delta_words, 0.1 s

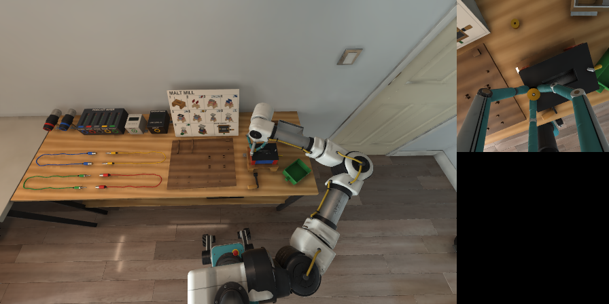R 135 830 453, 0 100 0, 61 0 -79, 20, tips 0 -15 199, 15 8 199, -14 9 199. Base. Camera 979, 0 88 47, 100 0 0

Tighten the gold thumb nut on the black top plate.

R up 1 cw 32 close 15t500509497i485492495m514492495 B500500500
